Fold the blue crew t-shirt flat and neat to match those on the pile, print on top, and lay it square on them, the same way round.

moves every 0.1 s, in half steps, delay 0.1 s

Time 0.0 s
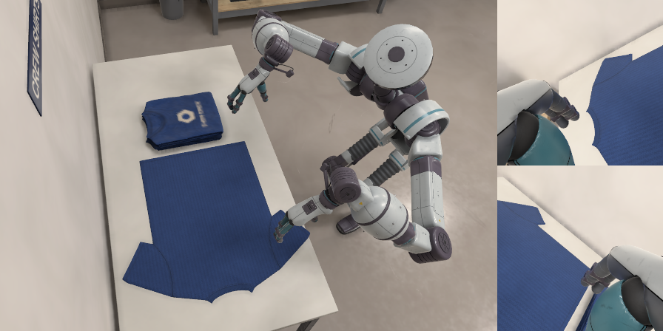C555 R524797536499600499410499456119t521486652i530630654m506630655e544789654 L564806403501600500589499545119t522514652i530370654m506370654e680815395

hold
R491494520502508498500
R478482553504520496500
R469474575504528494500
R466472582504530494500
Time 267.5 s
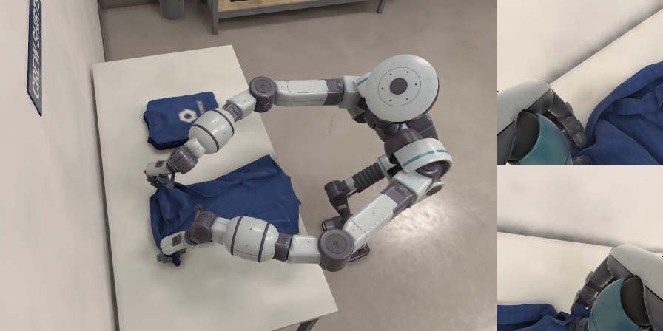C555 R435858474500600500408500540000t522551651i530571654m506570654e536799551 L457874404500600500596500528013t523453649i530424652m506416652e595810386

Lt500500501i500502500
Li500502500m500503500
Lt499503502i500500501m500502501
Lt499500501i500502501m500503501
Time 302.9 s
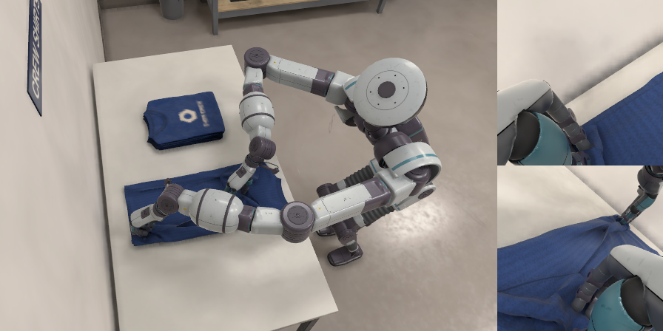C555 R517872474500600500417500444026t521535653i530581655m505581655e533805605 L427869428500600500596500529000t522450651i530431655m505432653e565809410

Rt500494500i499506500m500506500
Rt500495500
Rt501494500i500506500m501506500 L502492492
Rt501494500i500505500m501505500 L505482484
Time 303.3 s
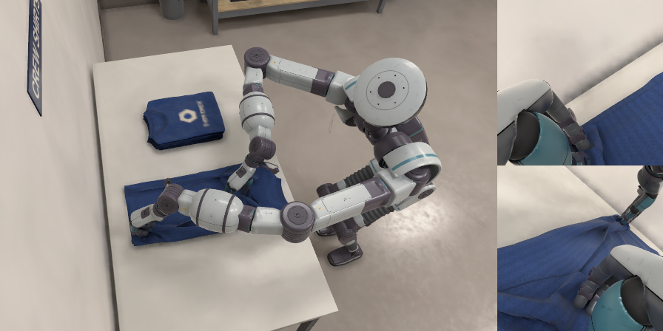C555 R517872474500600500417500444038t521529653i529587654m505587655e533805605 L427869428500600500596500529000t522450651i530431655m505432653e565809410

Rt501494499i501506500m501506499 L507472478e507480482
R500496500 L509470476e509478480
R500478500t500499500i500502500 L511468473
R500456500t500510499i500494499m500496500e500470502 L513470469
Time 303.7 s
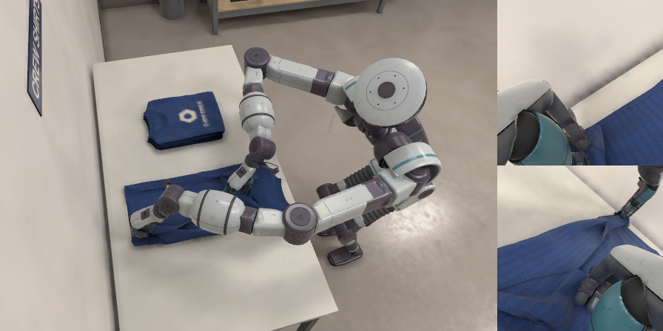C555 R517872474500600500417500444049t522523652i530593654m506593654e533805605 L428864424500600500596500529000t522450651i530431655m505432653e566806406

R500446500t501519498i500488499m500493500 L512470463
R500448502500502500500t501522496i500486498m500492499 L512476463
R494454508500508500500t499494502i500503501m499501501 L512482461
R487460517500512498500t499487503i500507501m499502501 L512490461
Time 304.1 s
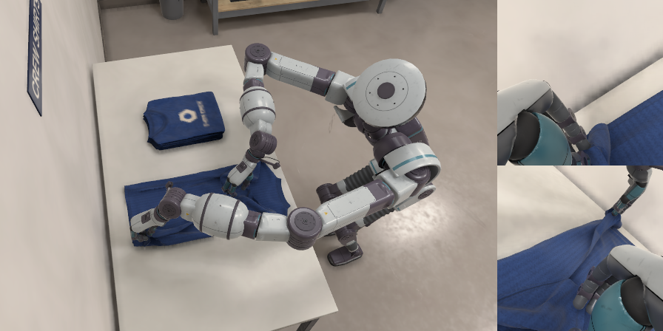C555 R517862474499600500417500444024t523540650i530582653m506587653e533799606 L431858417500600500596500529000t522450651i530431655m505432653e569803401

R477462529500514498500 L512494459500498498500e513492481
R472464541500514500500 L512496459500496498500e513490483
R464466554500516500500 L512496461500494500500
R459470562502516500500i500499500m500499500 L514498459
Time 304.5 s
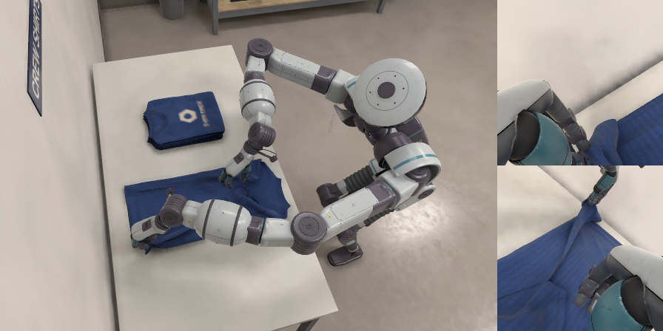C555 R513854480500600500412500452041t522528653i530589654m506589654e535795610 L433856408500600500595500530000t522450651i530431655m505432653e572802396

R449472570502516500500 L512500459500496500500
R445474572500516500500 L510500462500496500500
R445478574500518500500e530492555 L510500466
R449480574500516500500t500501500e530488547 L511498468500498500500
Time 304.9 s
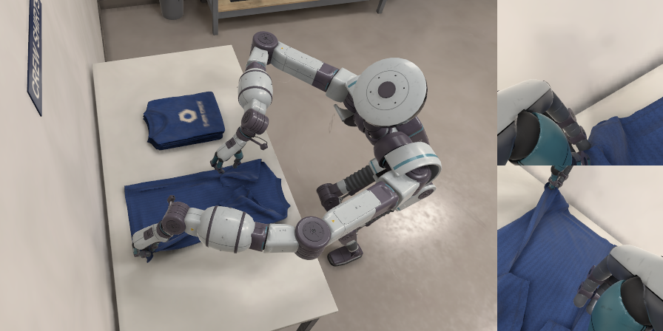C555 R503848494500600500407500463041t522527653i530588654m506588654e541794620 L436856400500600500594500533000t522450651i530431655m505432653e575802392

R451482570502514500500 L509498472500498500500
R451484566502510502500 L507498478500496500500
R451488562500508502500 L502494492494498500500
R449490562500506500500 L496488508488502499500
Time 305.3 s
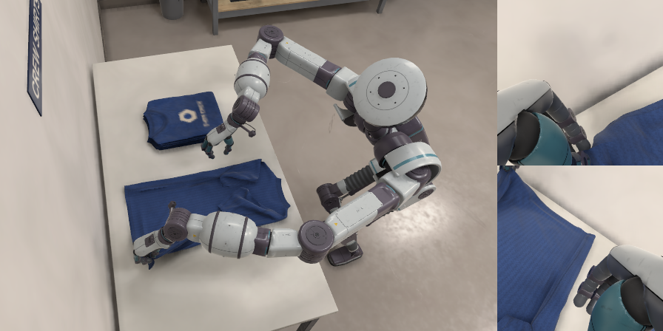C555 R493844509500600500404500472040t522528653i530588654m506588654e547793630 L438856394500600500594500535000t522450651i530431655m505432653e577803389

R451490562500506500500 L493480520486502499500
R453492560500506500500 L493480522482502499500e489474519
R456494556500506500500 L493480524480504499500
R458494552m500499500 L491482528478504499500
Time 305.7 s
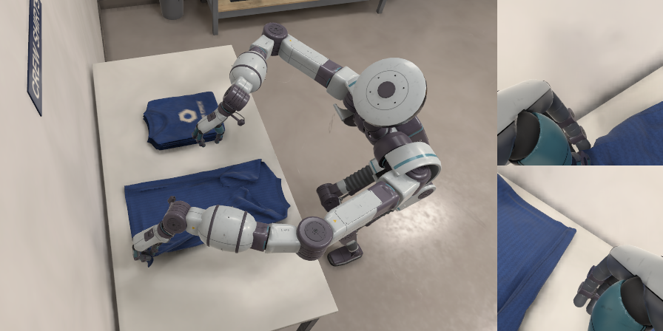C555 R483842522500600500403500477040t522528653i530588654m506588654e552794637 L437853396500600490594503534000t522450651i530431655m505432653e575799391

R464496546500504502500t500503499 L491488530478504499500
R470498537t500507499i500497500m500499500e513494513 L489492532476504497500
R481500523t499500500i500499500e506496506 L490496536476504497500
Re502498502 L488500539476504499500
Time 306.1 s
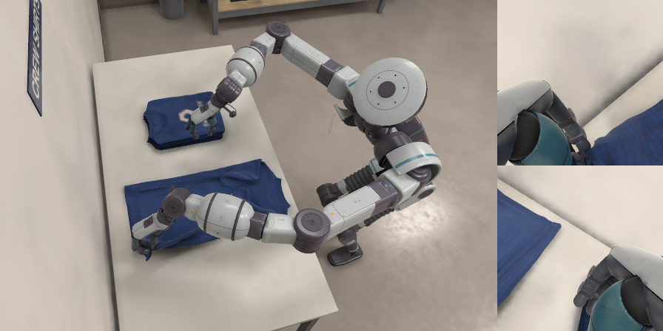C555 R475841532500600500402500480036t522531653i530587654m506587654e556794641 L435850402501597474595507530000t522450651i530431655m505432653e572795397

R500502500 L488506541476504499500
L488506539476506499500
Rt500499500 L493506526484504499500
L498502510
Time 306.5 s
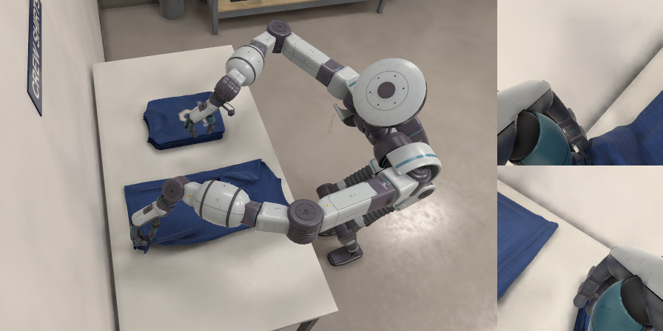C555 R474841533500600500402500480037t521529653i530587654m506587654e556794641 L432850409500591458596512525000t522450651i530431655m505432653e568795404

L500500500
hold
hold
hold
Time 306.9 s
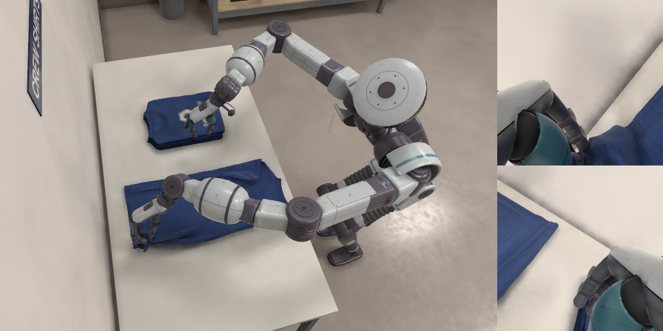C555 R474841533500600500402500480038t521529653i530587654m506587654e556794641 L432850410500590456596512524000t522450651i530431655m505432653e567795406

hold
L495506518490502498500e493494520
L490512536480504499500e482498539
L486516549474506499500e478504547
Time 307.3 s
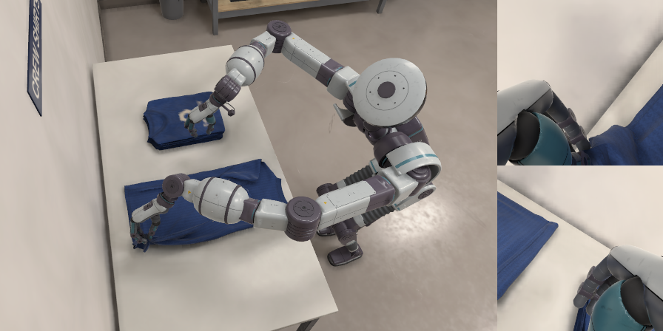C555 R474841533500600500402500480038t521529653i530587654m506587654e556794641 L432851411500589454596512524000t522450651i530431655m505432653e566794407

L488518543474506497500e478508547
L490520536476506497500e478506547
L491520532476504497500
L491524530476504497500
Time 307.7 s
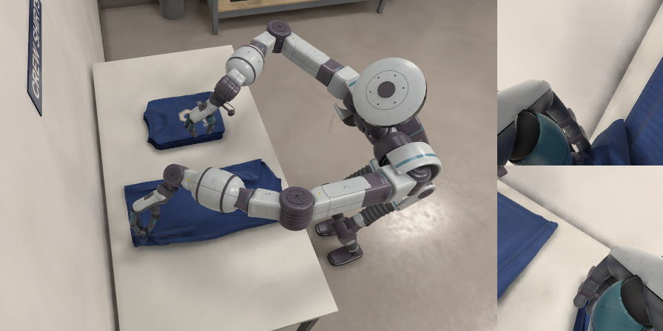C555 R474841533500600500402500480038t521529653i530587654m506587654e556794641 L429854420499579439597514517000t522450651i530431655m505432653e562795417

L491528530478504497500
L491530524478504497500
L493530522480504497500
L495530520482502499500
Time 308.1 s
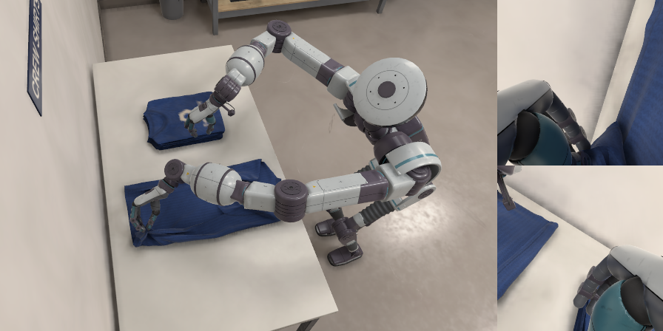C555 R474841533500600500402500480038t521529653i530587654m506587654e556794641 L427858425499568427598515512000t522449651i530431655m505432653e559799426

L495528516482502499500
L497528514484504499500
L497524512488504499500
L498512506492502498500
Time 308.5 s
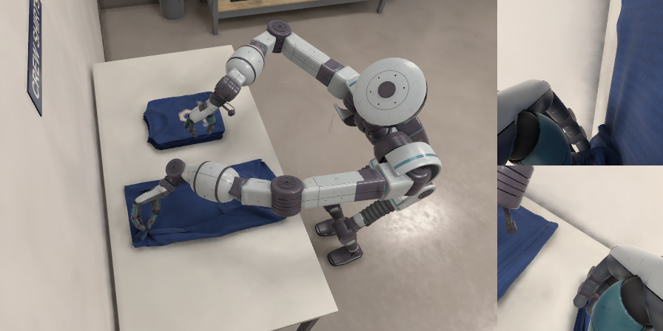C555 R474841533500600500402500480038t521529653i530587654m506587654e556794641 L427864428498558419599515508000t522449651i530431655m505432653e557804434

hold
L500500502
hold
hold
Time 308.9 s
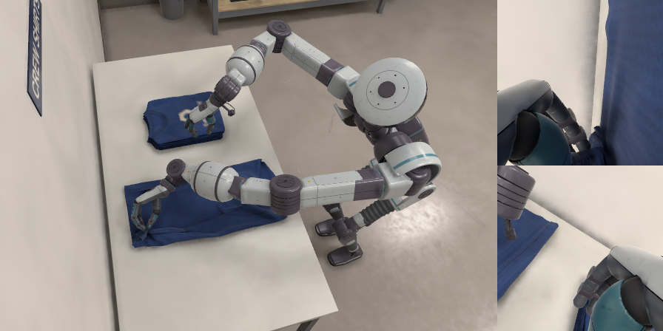C555 R474841533500600500402500480038t521529653i530587654m506587654e556794641 L426866429498555417599515507000t522449651i530431655m505432653e557806436

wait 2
L504492490506498502500
L505484482512498501500
L509476474516496503500
L509476472518496503500
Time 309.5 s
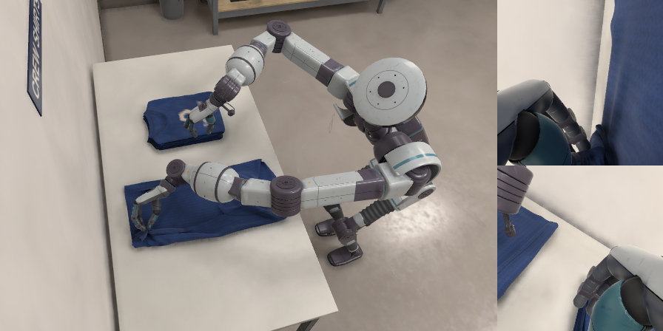C555 R474841533500600500402500480038t521529653i530587654m506587654e556794641 L427864428498559419599515508000t522449651i530431655m505432653e557804433

L509474468520496503500
L510476466522496501500
L512478461524496503500
L512480459526496503500
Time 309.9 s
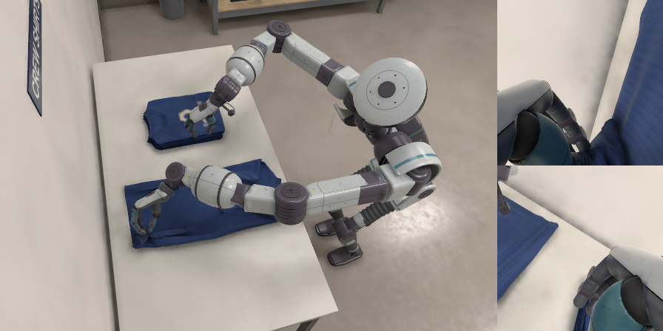C555 R474841533500600500402500480038t521529653i530587654m506587654e556794641 L429860422499569428598515513000t522449651i530431655m505432653e560800423

L514486455528496503500
L514492453528494503500
L514498451528494503500e528498445
L514500451530494505500e528498445
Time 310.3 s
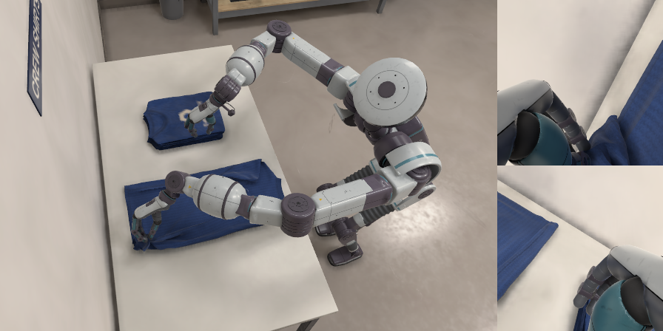C555 R474841533500600500402500480038t521529653i530587654m506587654e556794641 L432857413500582443597514519000t522449651i530431655m505432653e565799410

L516500447530494505500
L516502447532494505500
L516508447532494505500
L516510449530494503500
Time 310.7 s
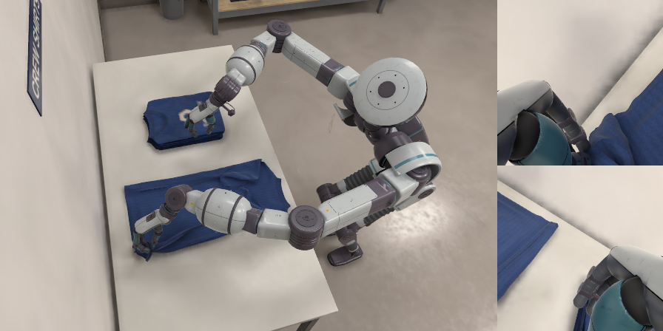C555 R474841533500600500402500480038t521529653i530587654m506587654e556794641 L434858404499592462596512526000t522449651i530431655m505432653e571800399

L514510453528496503500
L512508455528496503500e526512463
L512514455528496503500e523514467
L512520459526496503500
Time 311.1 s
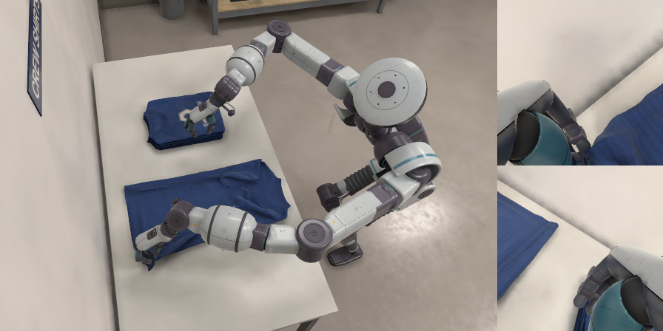C555 R474841533500600500402500480038t521529653i530587654m506587654e556794641 L437860394498598482595507532000t522449651i530431655m505432653e576803390

L512524461524496503500
L510526464522498503500
L509526468522498501500
L509526474520498501500
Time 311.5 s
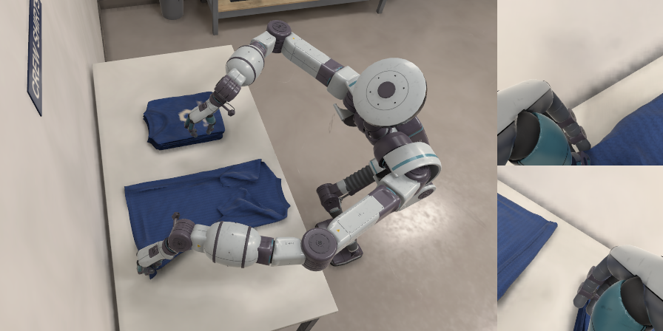C555 R474841533500600500402500480038t521529653i530587654m506587654e556794641 L440865387497600499594503535000t522449651i530431655m505432653e580808384

L507524476516498503500
L507522480514498501500
L503512488
hold
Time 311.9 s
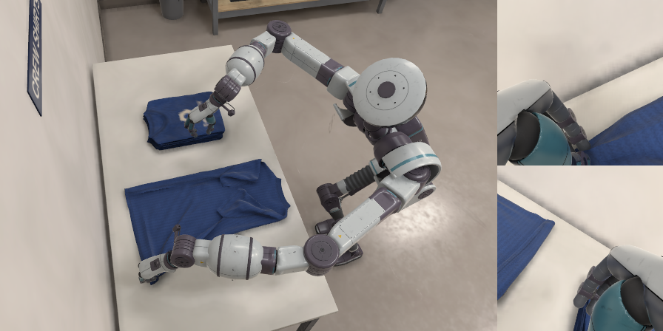C555 R474841533500600500402500480038t521529653i530587654m506587654e556794641 L441870382496599512593499536000t522449651i530431655m505432653e583813382

L498500500500500502500
hold
L500500500
hold
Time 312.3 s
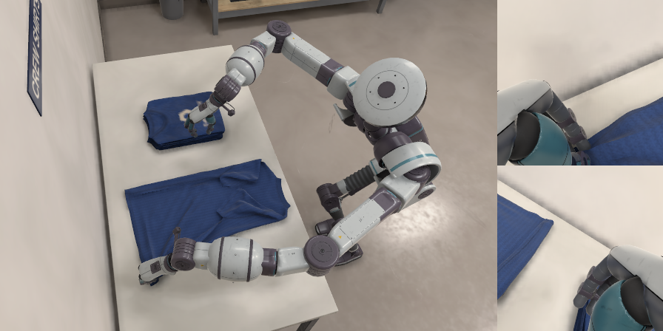C555 R474841533500600500402500480038t521529653i530587654m506587654e556794641 L441871382496599513593499537000t522449651i530431655m505432653e583813381

hold
L498490504494500498500
L496480510490502498500
L495472516486502499500
